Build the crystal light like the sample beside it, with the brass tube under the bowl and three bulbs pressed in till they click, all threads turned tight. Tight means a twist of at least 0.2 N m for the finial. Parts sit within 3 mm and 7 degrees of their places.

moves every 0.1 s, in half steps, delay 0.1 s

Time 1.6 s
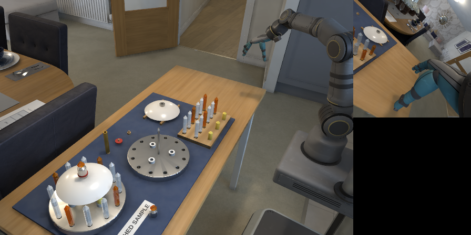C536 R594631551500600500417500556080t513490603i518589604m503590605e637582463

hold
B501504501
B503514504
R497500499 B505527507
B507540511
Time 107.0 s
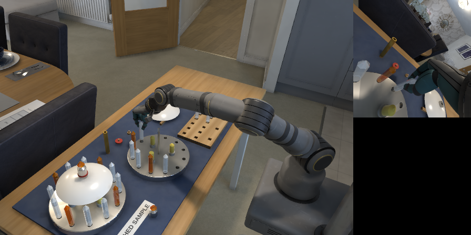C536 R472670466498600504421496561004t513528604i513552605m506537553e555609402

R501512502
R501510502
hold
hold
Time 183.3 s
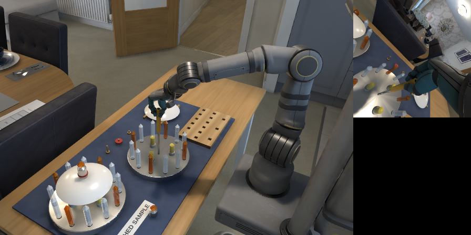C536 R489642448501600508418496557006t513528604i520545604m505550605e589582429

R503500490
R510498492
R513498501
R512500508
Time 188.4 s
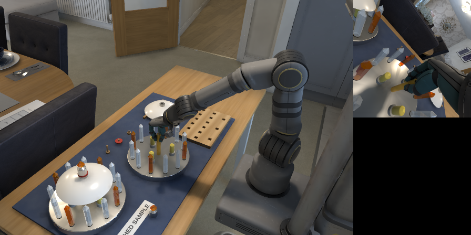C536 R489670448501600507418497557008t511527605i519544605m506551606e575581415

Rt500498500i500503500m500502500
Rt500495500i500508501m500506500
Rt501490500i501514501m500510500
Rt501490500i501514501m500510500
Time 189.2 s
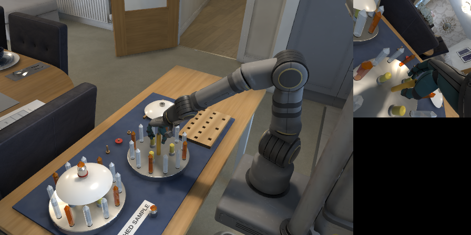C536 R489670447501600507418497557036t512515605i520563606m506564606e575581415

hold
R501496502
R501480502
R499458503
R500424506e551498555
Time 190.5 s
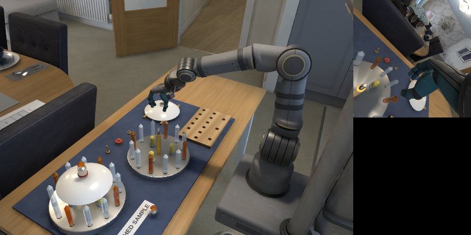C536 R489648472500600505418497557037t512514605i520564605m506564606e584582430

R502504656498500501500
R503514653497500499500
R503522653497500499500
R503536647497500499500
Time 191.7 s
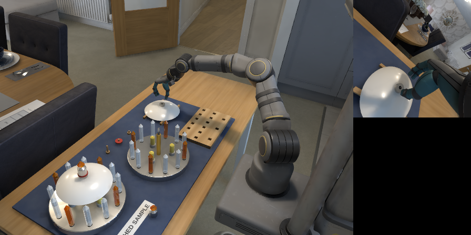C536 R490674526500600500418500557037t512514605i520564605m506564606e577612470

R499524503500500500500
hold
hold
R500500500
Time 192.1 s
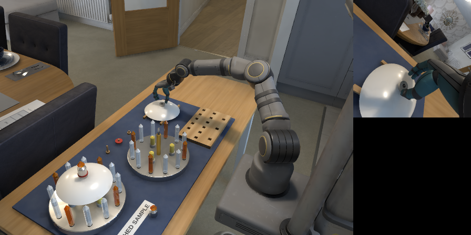C536 R490677527500600500418500557037t512514605i520564605m506564606e576613471

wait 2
R504510499
R508522499
R508532499
R504532499
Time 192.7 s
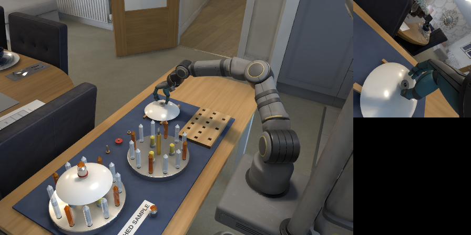C536 R490679526500600500418500557037t512514605i520564605m506564606e576613471

R502524499
hold
R500506500
hold
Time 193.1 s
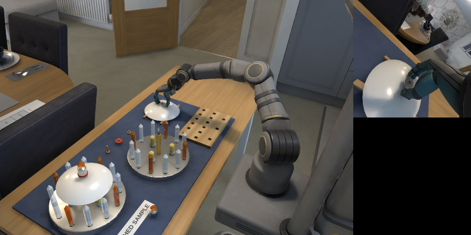C536 R491683526500600500418500557037t512514605i520564605m506564606e577615472

hold
Rt500504500i500497500m500496500
Rt500506500i500495500m500494500
Rt500506500i500495500
Rt500505500i500495500m500494500
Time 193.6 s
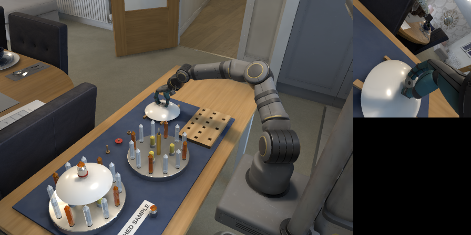C536 R491683526500600500418500557028t512519605i520560605m506559606e577615472

Rt500505500i500495500m500494500
Rt500500499i500495500m500494500
Ri500495500m500494500
Ri500495500m500494500
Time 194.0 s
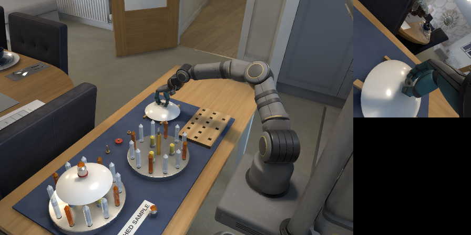C536 R491683526499600500418499557022t512519604i520554605m506554606e577615472

Ri500495500m500499499
Rt500501500i500494500
Rt500501500i500497499m500498499
Rt501506499m499496499
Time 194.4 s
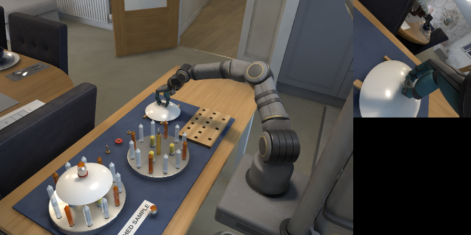C536 R490683526499600500418499557021t512517604i520550606m506552605e577615472

Rt501512498i499496498m499494498
Rt501514497i499495498m500494498
R500498500
R500484500m500494498
R500464500
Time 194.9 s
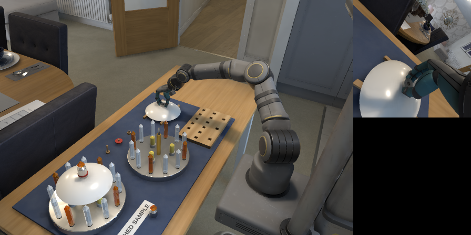C536 R491683526500600500418500557018t513519604i520550605m506551605e577614472

R499430496i498494498
R500402489
R500380477t501513497m499493497
R499370460t501514497
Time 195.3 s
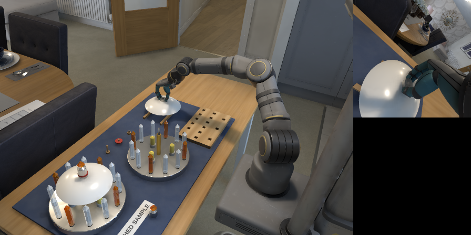C536 R491672526499600500418500557018t513519604i520550605m506551605e577612470

R500372438e512430448
R499382419e517426438
R499398397e520424430
R500418382
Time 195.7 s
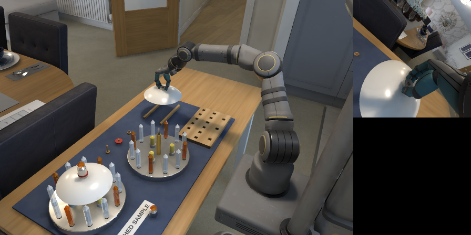C536 R490651514499600500418499557018t513520604i520550605m505550605e581599461

R499440370
R500460361
R498478355
R499490353
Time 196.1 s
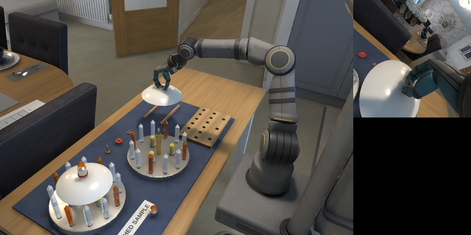C536 R490643493499600501418499557018t513520604i520550605m505550605e584589447

R499500353
R502508354499502498500t500514497
R500516354e514476420
R501524356
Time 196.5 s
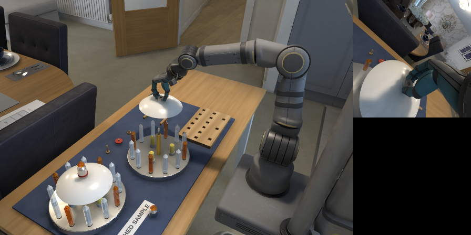C536 R490643473499600501418499557018t513520604i520550605m505551605e585583434

R500534365
R501542380
R501546412
R501546448
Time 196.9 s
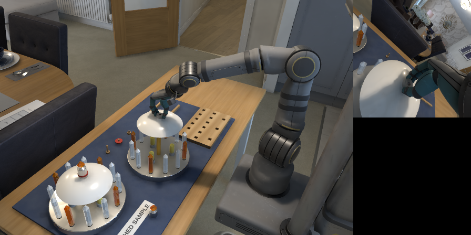C536 R490648453500600501419499558018t512520604i520550605m505551605e588581427

R500534477
hold
R499508498
hold
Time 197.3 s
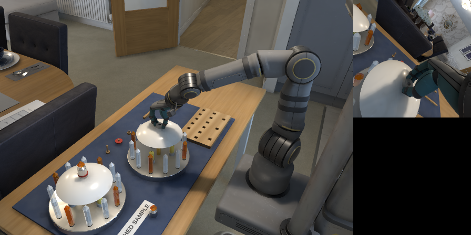C536 R490653448500600500418500558018t512520604i520550605m505551605e586581425

hold
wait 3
Rt499514497m500492497
hold
hold
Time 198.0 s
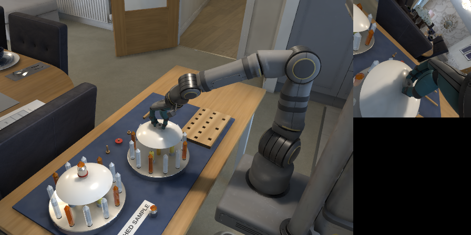C536 R490654448500600500418500558018t511520604i520550605m505551605e586581425

R497498503
R494498507t501514497i500495499
R494500507
R496502506
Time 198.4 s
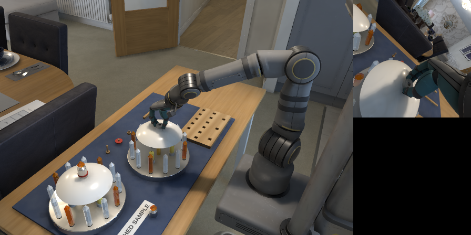C536 R490654448500600500418500558018t511520604i520550605m506551606e586581424

R498504505
R499508503
R499510503t502514496m499491495
R501512502
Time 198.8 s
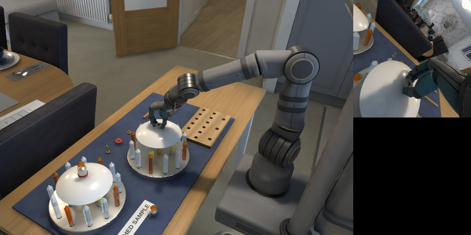C536 R489654449500600500418500558018t511520604i521549605m506551606e585581424

R501512502
R501514502
R498514501
R498514501
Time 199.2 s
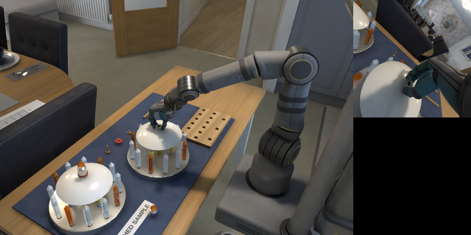C536 R489656449500600500418500558018t511520604i521549605m505551605e584581423

R498514501t502514497m500492497
R501514502
R501512502
R501512502
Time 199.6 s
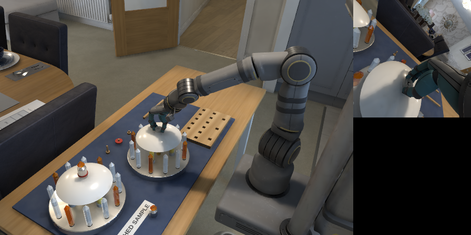C536 R489659449500600500418500558018t512520604i521549606m505551605e583580422

R501512502
R501514502
R498512501
hold
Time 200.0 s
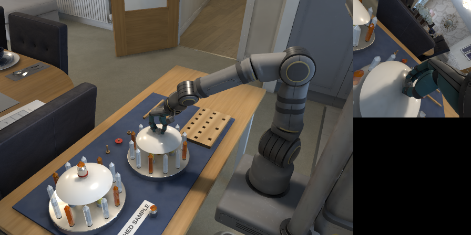C536 R489661449500600500418500558018t512520604i521550606m505551605e581580421

hold
hold
R501500502
hold
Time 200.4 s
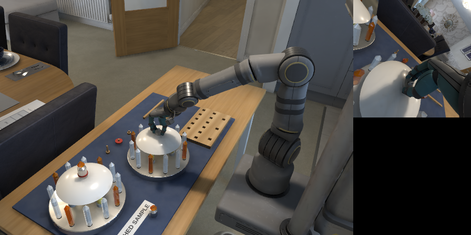C536 R489662449500600500418500558018t512520604i521550606m505551605e581580420

hold
Rt501507499i499497499m500495498
Rt499500500i500499500m500499500
Rt500499500i500501500m500501500
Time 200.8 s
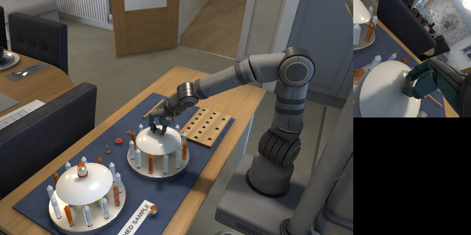C536 R489662449500600500418500558019t512519604i520550606m506551605e581580420

Rt500499500i500502500m500502500
Rt500499500i500503500m500503500
Rt500498500i500503500m500503500
Rt501493500i500512500m500510500
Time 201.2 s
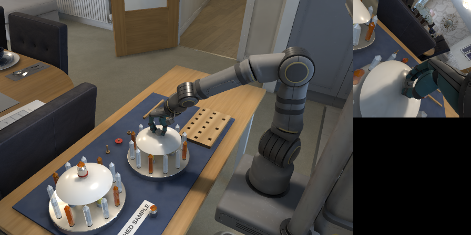C536 R489662449500600500418500558022t512517605i521552606m506553606e581580420

Rt501492500i500514500m500512500
Rt501495500
Rt501500500
Rt500502500
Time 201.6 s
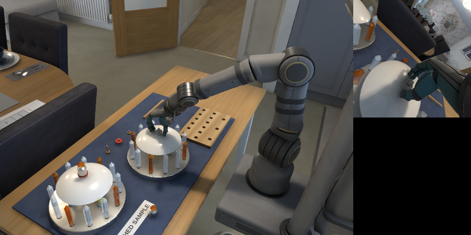C536 R489662449500600500418500558042t512510605i521565606m506565606e581580420

Rt500502500i499500500
R500488500
R500468500
R483450511
R454438526499498498500
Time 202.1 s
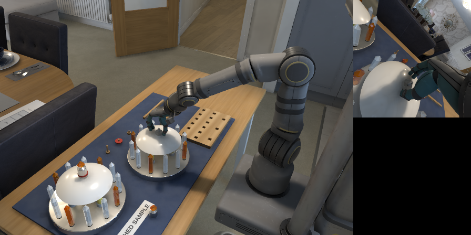C536 R489660449500600500418500558041t513512605i520566606m506566606e582580421

R420438542
R390450553500496500500
R371470560
R362498564501494504500
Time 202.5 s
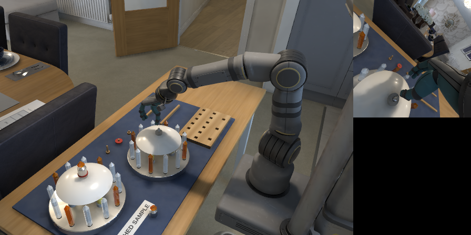C536 R478650455501600500418501558041t513512605i520566606m506566606e566583410

R366532564499494503500
R377568560499494503500
R398598552
R421624541499496503500
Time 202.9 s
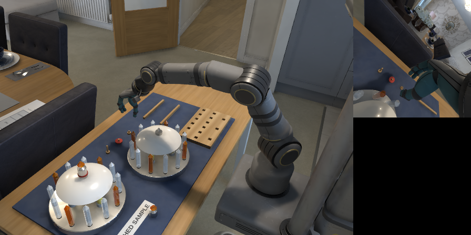C536 R457654464501600501416500555041t513512605i520566606m506566606e544595412

R445636530499496503500
R465642520
R480630514
R490606508
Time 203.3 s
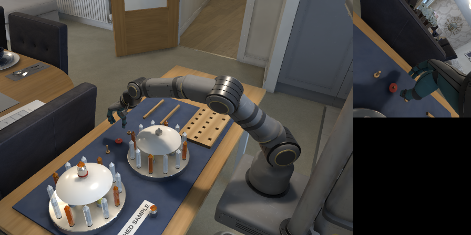C536 R448675469501600500415500553041t513512605i520566606m506566606e534605418

R497574503
R501542502500498500500
hold
hold
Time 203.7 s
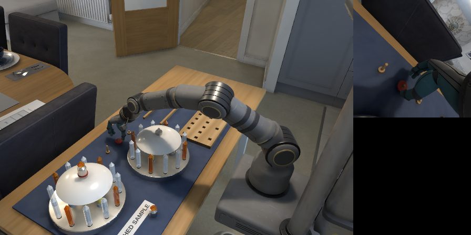C536 R448687470500600500415500553041t513512605i520566606m506566606e532608419

hold
hold
R501500502
R503502501498502501500
R506506500
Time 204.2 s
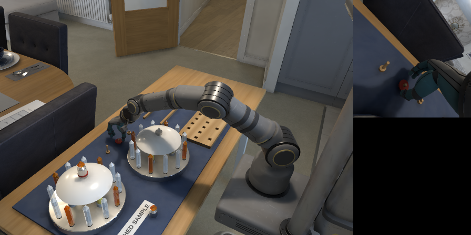C536 R448687470500600500415500552041t513512605i520566606m506566606e532608420

R507510502
R504512500
R503514501
R503516501
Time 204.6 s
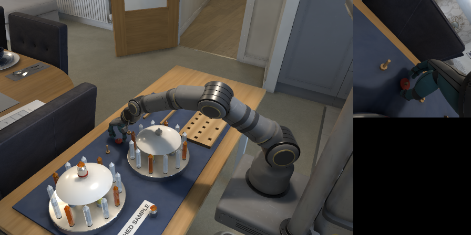C536 R448689470500600500415500553041t513512605i520566606m506566606e532608420

R501516502
R501516502
R500516500
R500514500
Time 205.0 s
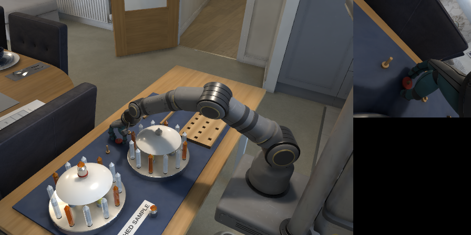C536 R448692470500600500415500553041t513512605i520566606m506566606e531610420

R500514500
R501514502
R501512502
R501498502
